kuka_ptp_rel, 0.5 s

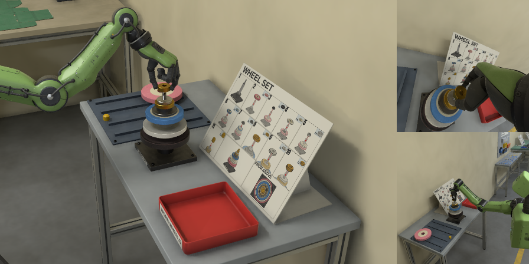R joints 60 34 72 -103 28, 616 -499 230, 0 1 -100, 60 -80 -1, 19, tips 15 22 124, 15 70 125, 7 43 68, -10 41 60. Torso joints 628. Base. Camera -338 -1612 930, 61 62 -50, 72 -69 2

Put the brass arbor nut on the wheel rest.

PTP_REL {A1 3.87, A2 -5.02, A3 -2.06, A4 1.33, A5 -6.94}
GRIP(4.5)
SET_middle({middle_x 0.0, middle_y 0.0, middle_z -2.4})
SET_ring({ring_x 0.0, ring_y 0.8, ring_z -2.4})
